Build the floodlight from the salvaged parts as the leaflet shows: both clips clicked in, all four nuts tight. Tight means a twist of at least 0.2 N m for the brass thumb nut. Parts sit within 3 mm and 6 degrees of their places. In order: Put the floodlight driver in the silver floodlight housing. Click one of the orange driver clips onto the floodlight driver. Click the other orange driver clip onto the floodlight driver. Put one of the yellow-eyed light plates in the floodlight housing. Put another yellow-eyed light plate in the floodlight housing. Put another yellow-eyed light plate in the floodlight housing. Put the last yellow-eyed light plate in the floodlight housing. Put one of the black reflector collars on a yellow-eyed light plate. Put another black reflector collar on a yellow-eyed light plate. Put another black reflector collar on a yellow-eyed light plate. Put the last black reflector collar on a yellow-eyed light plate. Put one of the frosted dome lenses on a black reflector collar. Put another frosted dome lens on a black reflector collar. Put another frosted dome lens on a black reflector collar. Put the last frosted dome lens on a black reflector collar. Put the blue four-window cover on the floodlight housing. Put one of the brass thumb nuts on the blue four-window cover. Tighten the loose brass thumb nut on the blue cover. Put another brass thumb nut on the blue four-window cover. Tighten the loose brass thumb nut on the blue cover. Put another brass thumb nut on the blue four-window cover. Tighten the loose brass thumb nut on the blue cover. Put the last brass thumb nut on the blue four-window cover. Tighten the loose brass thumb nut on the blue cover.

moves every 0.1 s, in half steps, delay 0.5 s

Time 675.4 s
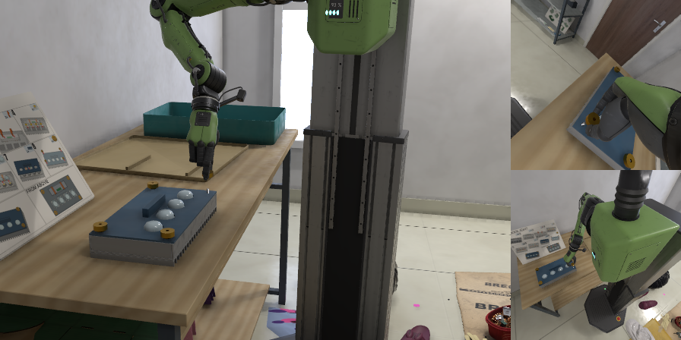C516 R473588546497600509494509401011t516529624i515566625m507545563r490543556e444498620

R500510500497500498500
R501518498492500498500
R501516498492498498500
R500512500495498497500
hold
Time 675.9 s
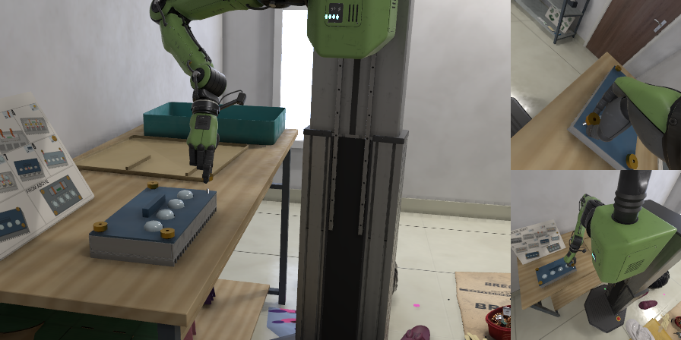C516 R474589546497600509494509401011t515529624i515566626m507545563r490543556e444499620

hold
hold
hold
R502508501497500498500
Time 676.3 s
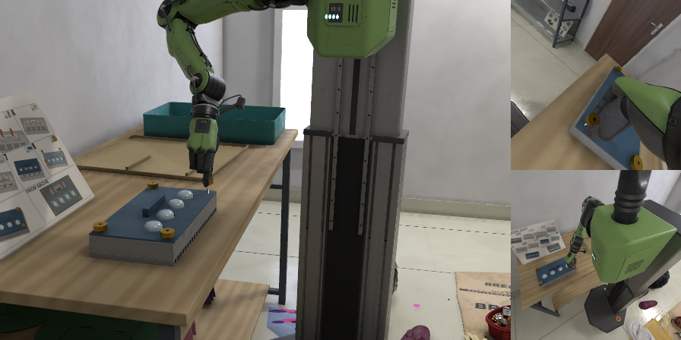C516 R474592546499600504495504400011t515529624i515566626m507545563r490543556e448503624

R500514500494500499500
R500514500494500499500
R502510501496502500500
R500508500497502501500
